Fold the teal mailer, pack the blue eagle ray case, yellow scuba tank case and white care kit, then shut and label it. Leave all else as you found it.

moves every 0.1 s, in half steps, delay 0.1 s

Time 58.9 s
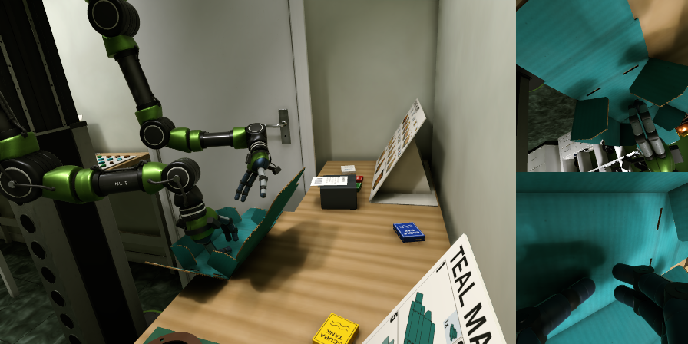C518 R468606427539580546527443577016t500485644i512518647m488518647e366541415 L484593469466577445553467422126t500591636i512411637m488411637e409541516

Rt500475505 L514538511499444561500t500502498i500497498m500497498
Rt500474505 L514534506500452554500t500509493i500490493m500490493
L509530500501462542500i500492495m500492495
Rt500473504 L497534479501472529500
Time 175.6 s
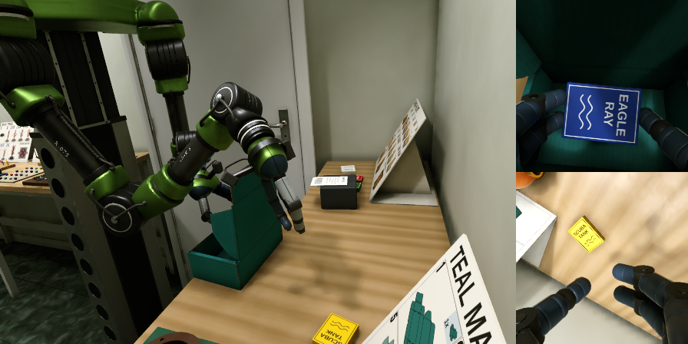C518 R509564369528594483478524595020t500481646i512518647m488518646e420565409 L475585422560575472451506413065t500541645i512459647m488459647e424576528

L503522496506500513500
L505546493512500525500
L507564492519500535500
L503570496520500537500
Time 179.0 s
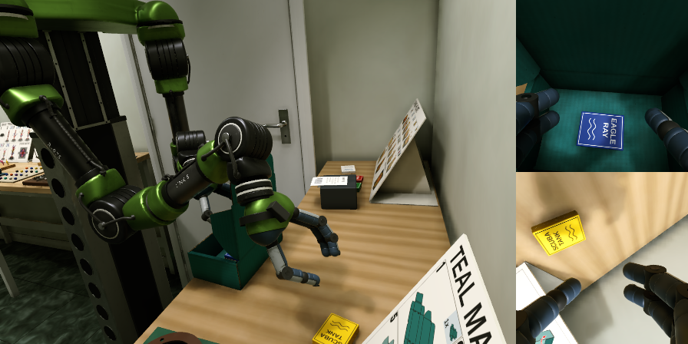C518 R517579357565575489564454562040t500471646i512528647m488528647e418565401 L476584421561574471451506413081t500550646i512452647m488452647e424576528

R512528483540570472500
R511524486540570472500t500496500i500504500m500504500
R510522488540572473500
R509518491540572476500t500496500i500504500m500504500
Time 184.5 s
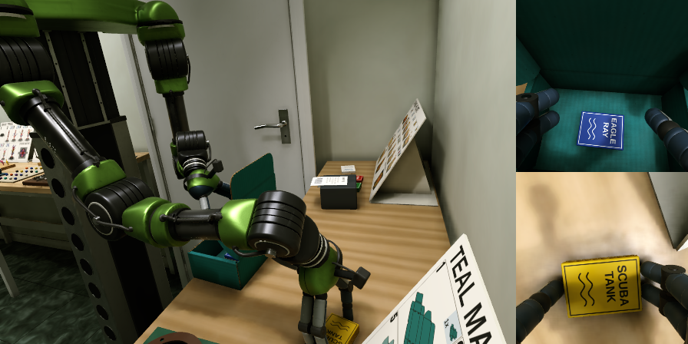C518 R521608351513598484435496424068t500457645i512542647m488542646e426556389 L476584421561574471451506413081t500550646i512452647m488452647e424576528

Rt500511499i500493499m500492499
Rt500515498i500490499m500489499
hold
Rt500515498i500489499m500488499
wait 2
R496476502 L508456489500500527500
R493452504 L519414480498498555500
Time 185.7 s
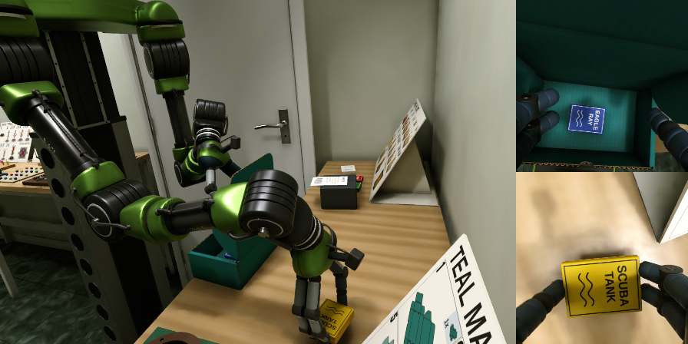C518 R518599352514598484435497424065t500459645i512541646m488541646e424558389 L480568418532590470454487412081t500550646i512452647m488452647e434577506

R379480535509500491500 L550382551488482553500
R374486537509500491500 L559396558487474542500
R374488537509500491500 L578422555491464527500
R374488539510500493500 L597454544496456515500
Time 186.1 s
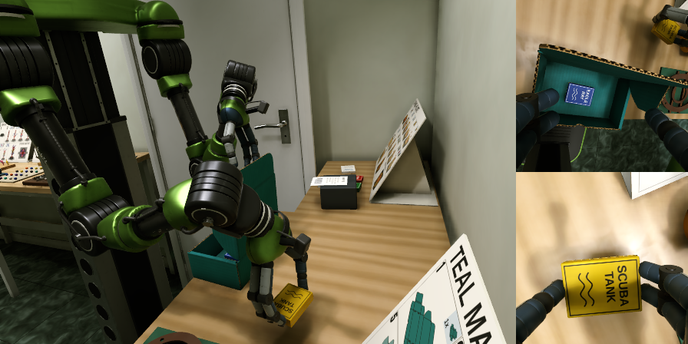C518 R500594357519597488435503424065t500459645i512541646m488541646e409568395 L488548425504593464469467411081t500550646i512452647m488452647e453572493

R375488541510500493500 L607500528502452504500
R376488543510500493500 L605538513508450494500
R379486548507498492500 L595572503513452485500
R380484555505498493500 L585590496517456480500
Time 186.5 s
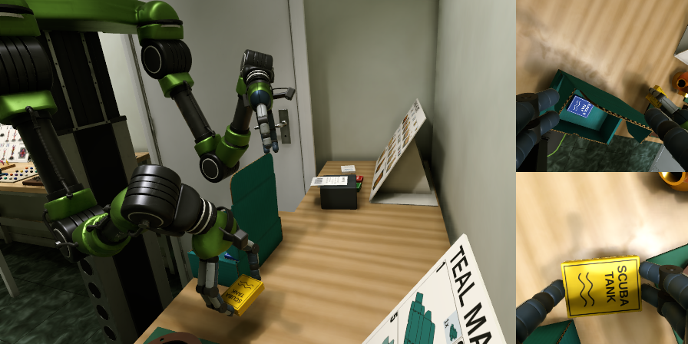C518 R479592364524597493436511424065t500459645i512541646m488541646e392574404 L505545430508593465496465406081t500550646i512452647m488452647e460570493

R387482564505496496500 L578602495518458478500
R396480573505496497500 L569600495519462480500
R415476591503492501500 L546574498514474484500
R439474603499490503500
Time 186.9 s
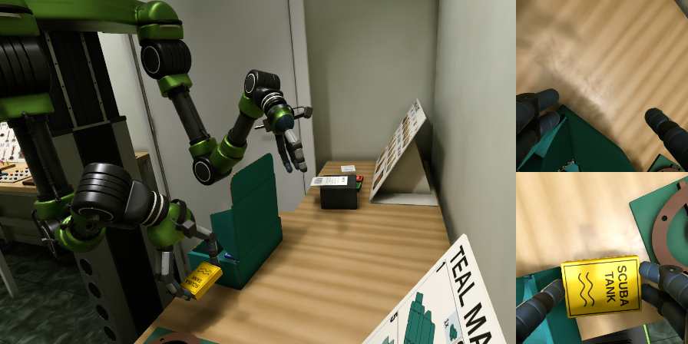C518 R460589375528596496437515424065t500459645i512541646m488541646e376577415 L520561430524595479517474405081t500550646i512452647m488452647e453572495

R472474616493488504500 L507512501
R502476622487488502500
R531480623481488498500
R551486618476492492500 L498500501
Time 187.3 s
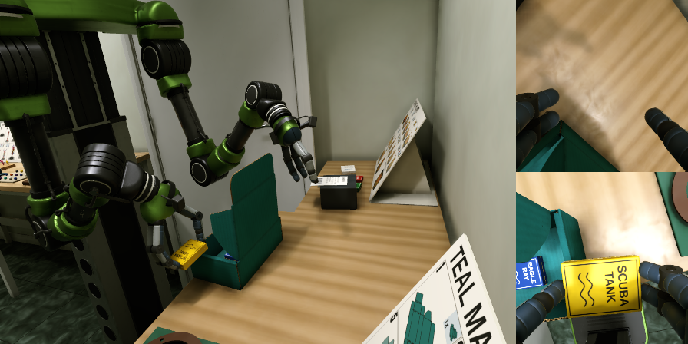C518 R453584396527596493443510419065t500459645i512541646m488541646e364576423 L523566430529594484522477405081t500550646i512452647m488452647e451573496

R565498611472494485500
R577506603471494477500
R590512587468494471500
R595512571468494471500
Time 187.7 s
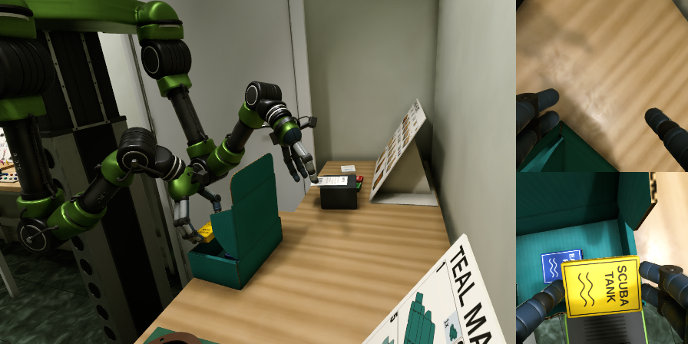C518 R463584412533592480446502416065t500459645i512541646m488541646e361576419 L523566430529594484521477405081t500550646i512452647m488452647e451573496

R571510545478496477500
hold
hold
R501500502
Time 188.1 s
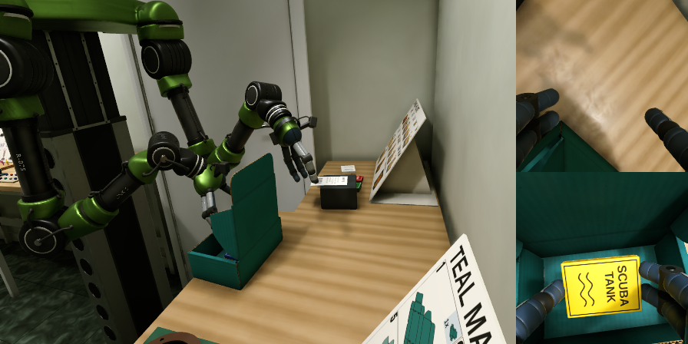C518 R476585421545583468447496415065t500459645i512541646m488541646e365576416 L523566430529594484521477405081t500550646i512452647m488452647e451573496

hold
R500502500501498502500
R499516498505498511500
R499532498513498522500
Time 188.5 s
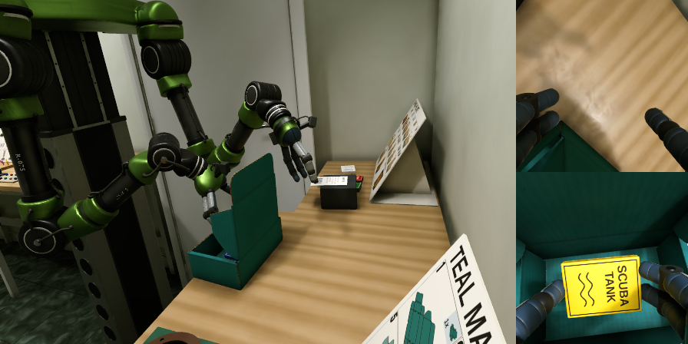C518 R476586421546583469448496415065t500459645i512541646m488541646e365576416 L523566430529594484521477405081t500550646i512452647m488452647e451573496

R496546497518498531500
R497552499520498532500
R497556499519500533500
R498558501518500531500
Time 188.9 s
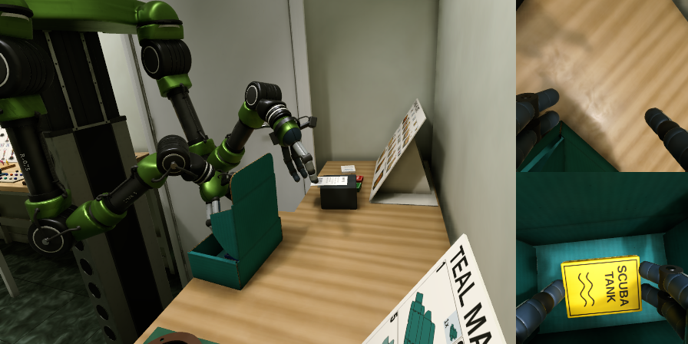C518 R476593421533592477450496414065t500459645i512541646m488541646e370577417 L523566430529594484521477405081t500550646i512452647m488452647e451573496

R498550501515500526500
R498538501511500517500
R496522502
R496510502502500504500t500511499i500492499m500491499
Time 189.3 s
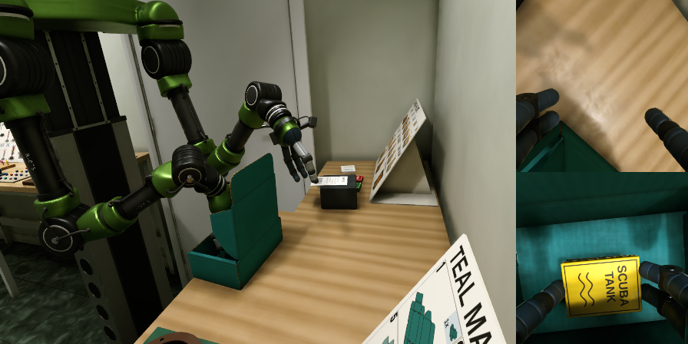C518 R476603421517598486450496413065t500459645i512541646m488541646e376577417 L523566430529594484521477405081t500550646i512452647m488452647e451573496

Rt500504500i500497500m500497500
Rt500499500i500501500m500501500
Rt500498500i500502500m500502500
Rt500497500i500503500m500503500
Rt500496500i500504500m500504500
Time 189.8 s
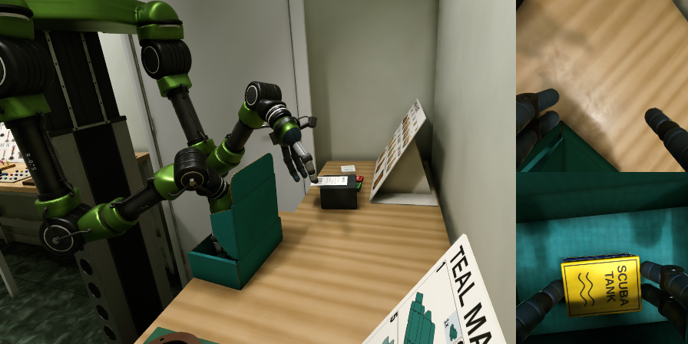C518 R475603421516598486450496413069t500457645i512543647m488543646e376577417 L523566430529594484521477405081t500550646i512452647m488452647e451573496

Rt500493500i500505500m500505500
Rt500495500
hold
hold
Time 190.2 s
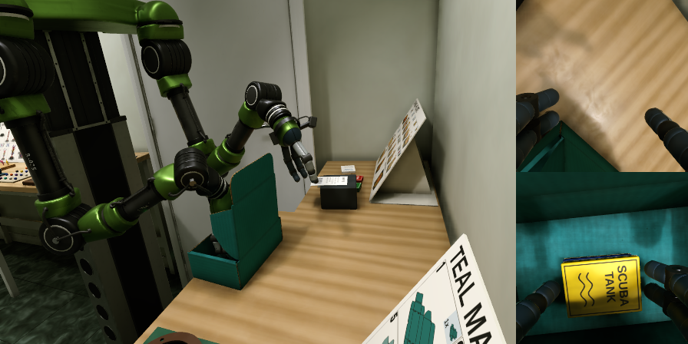C518 R476603421516598486450496413080t500451646i512548647m488548646e376577417 L523566430529594484521477405081t500550646i512452647m488452647e451573496

Rt500500501
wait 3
R499468498491500487500 L519502531517518485500
R499440498485500474500 L539506561534536470500i500499500m500499500
R498424501480500463500 L556508586547550459500
R497428504479500461500 L557508593550554457500
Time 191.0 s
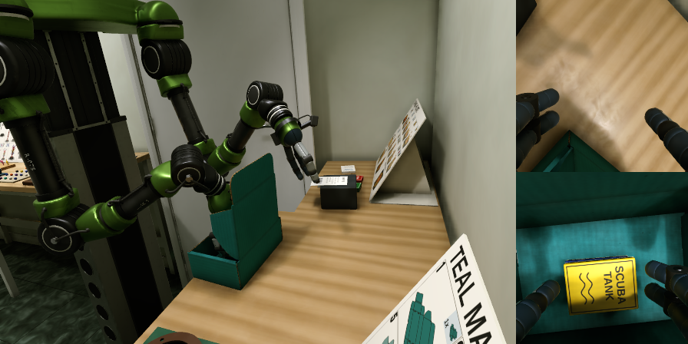C518 R476599421522596483450496414080t500451646i512548647m488548646e375577417 L526567434535593489512484402081t500550646i512452647m488452647e451573497

R498434501476500460500 L560508595552556457500
R498440501477500462500 L562508594552556457500t500501500i500499500m500499500
R498460501484500472500 L562508594552556457500
L563508596553556458500i500499500
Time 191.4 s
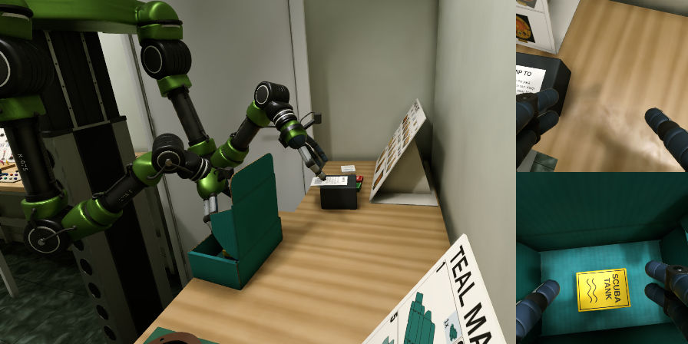C518 R476587421543585471449496414080t500451646i512548647m488548646e366577417 L537568450556583500479515403082t500550646i512451647m488451647e451574500

L561508597553558458500
R498498501 L561508597553558458500t500501500i500498500m500499500
L559508598554558460500
L560508600553558463500i500499500m500499500
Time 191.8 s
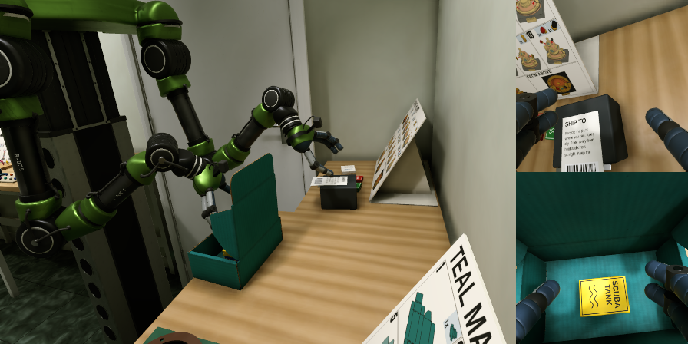C518 R476585420548581468449496414080t500451646i512548647m488548646e363576416 L549569467576565500457550425083t500551646i512450647m488451647e449575505

L560508600554560465500
L558508601556562468500t500501500i500499500m500498500
L556510602556562473500
L556512604557564476500
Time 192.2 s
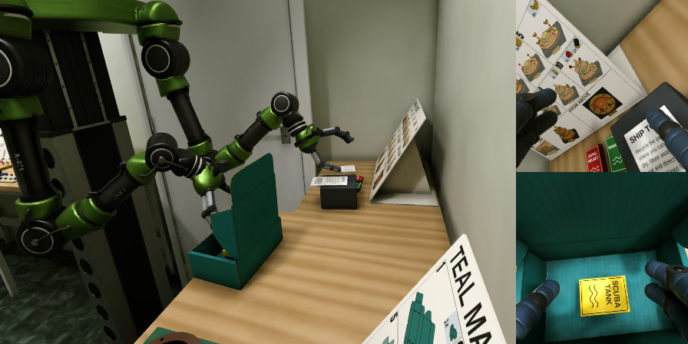C518 R476585421548581468449496414080t500451646i512548647m488548646e363576416 L560571484586549489450578462085t500551646i512449647m488450647e448575509

L553518603556564483500
L548524603557564490500t500501500i500499500
L544528603559564498500
L541530602559566502500t500501500
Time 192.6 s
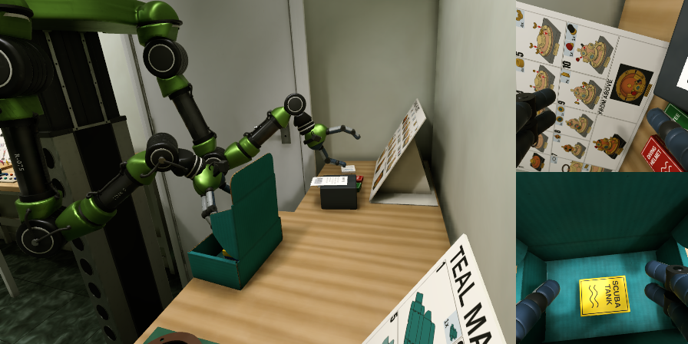C518 R476585421548581468449496414080t500451646i512548647m488548646e363576416 L571574504583547470456588515087t500552646i512449647m488449647e457573515

L536530600558566509500
L533528600557564517500t500501500i500499500m500499500
L530524597557562521500
L527518596557562525500
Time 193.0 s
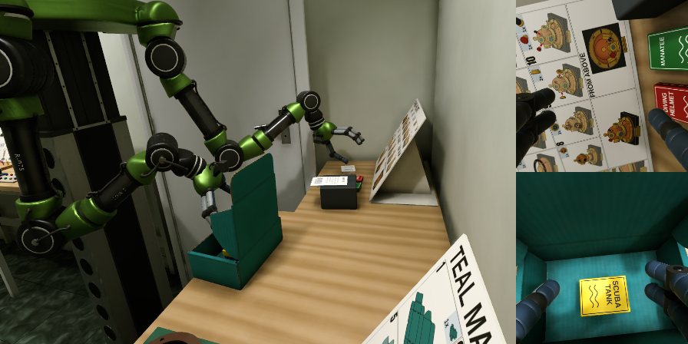C518 R476585421548581468449496414080t500451646i512548647m488548646e363576416 L577580521565564459466573559088t500553646i512448647m488448647e471567520

L523514593557560530500
L521510592556560533500t500501500i500499500m500499500
L517508590555558535500
L517508590555558535500
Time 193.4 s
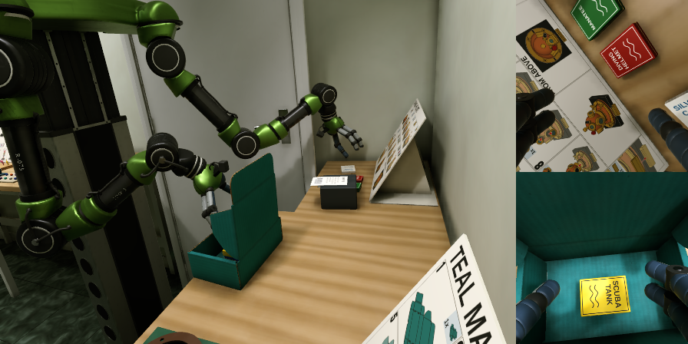C518 R477585421548581468449496414080t500451646i512548647m488548646e363576416 L581584536541583463481548586089t500554646i512448647m488448647e482560524

L514506587555556535500
L514506582553554534500t500501500i500499500m500499500
L509504569546546531500
L507502555536538524500
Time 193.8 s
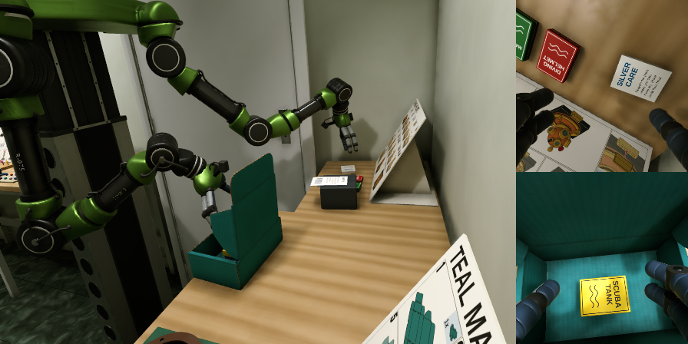C518 R477585421548581468449496414080t500451646i512548647m488548646e363576416 L583586552512598483506517598090t500554646i512447647m488447647e493551526

L502500532522524514500
L499498516512512505500
L497498504
hold
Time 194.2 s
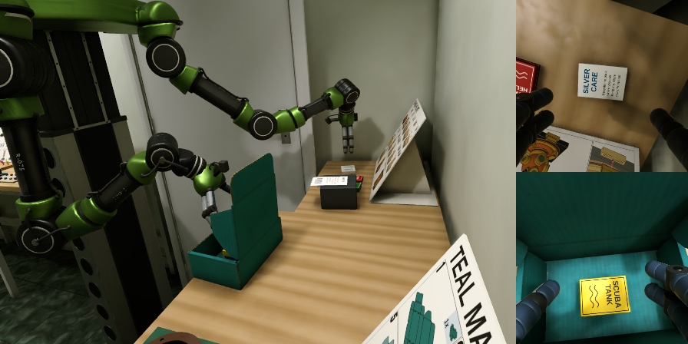C518 R477585421548581468449496414080t500451646i512548647m488548646e363576416 L584586559499600498522502598091t500555646i512446647m488447647e497547527

hold
hold
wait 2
L496496497
hold
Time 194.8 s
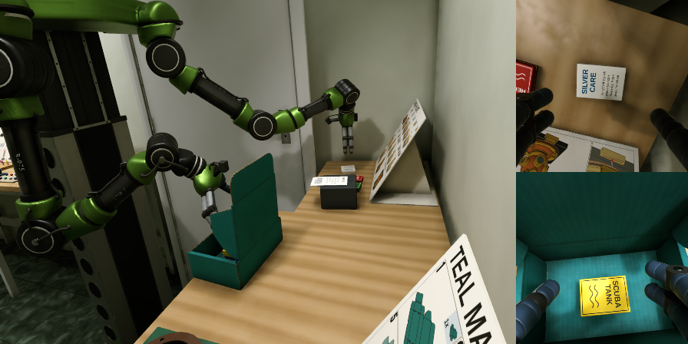C518 R476585421548581468449496414080t500451646i512548647m488548646e363576416 L584587560499600499522502597091t500555646i512446647m488447647e497547526

hold
hold
L496536497
L494574496500498500500
L491596495
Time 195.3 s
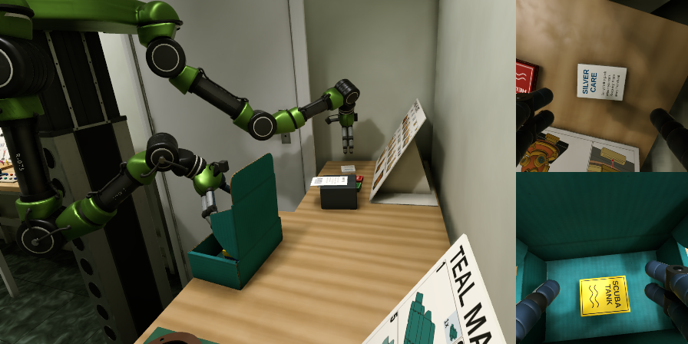C518 R476585421548581468449496414080t500451646i512548647m488548646e363576416 L584589559499600499522502597091t500555646i512446647m488447647e496548526

L494584496
L495554498
hold
L497504499
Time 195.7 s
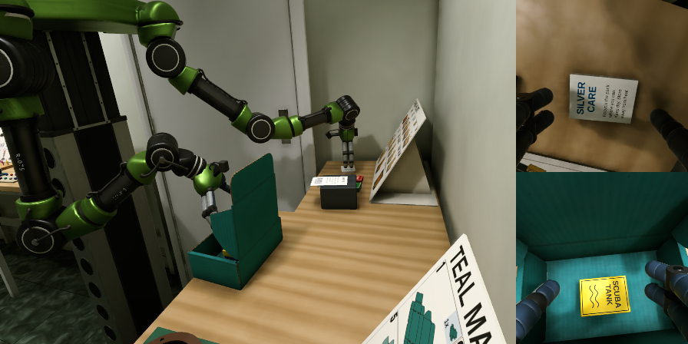C518 R477585421548581468449496414080t500451646i512548647m488548646e363576416 L583602559499600498521502598091t500555646i512446647m488447647e495549526

hold
hold
L498500501
L498504501
L498508501
